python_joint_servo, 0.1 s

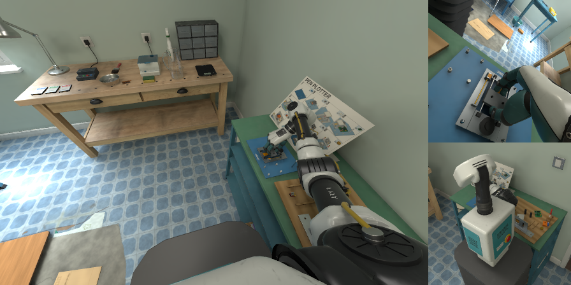R joints 41 36 52 63 -109 -102, 454 -447 34, -4 0 -100, 1 100 0, 28, tips 15 25 124, 24 68 125, 6 68 124, -10 43 56, -22 42 51. Torso joints 358. Base. Head -15 48. Camera 82 -26 655, 62 -17 -76, -26 -97 0
arm.servo_j([0.708, 0.631, 0.913, 1.103, -1.901, -1.776])
arm.gripper.move(0.028)
arm.move_thumb(0.015, 0.025, 0.124)
arm.move_index(0.024, 0.068, 0.125)
arm.move_middle(0.006, 0.068, 0.124)
arm.move_ring(-0.010, 0.043, 0.056)
arm.move_little(-0.022, 0.042, 0.051)
torso.move(0.358)
base.move(0.000, 0.000, 0.000)
head.move(-0.260, 0.837)

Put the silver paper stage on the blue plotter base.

arm.servo_j([0.711, 0.630, 0.910, 1.100, -1.900, -1.778])
arm.gripper.move(0.034)
arm.move_thumb(0.015, 0.021, 0.124)
arm.move_index(0.024, 0.072, 0.125)
arm.move_middle(0.006, 0.072, 0.124)
base.move(0.000, 0.000, 0.001)
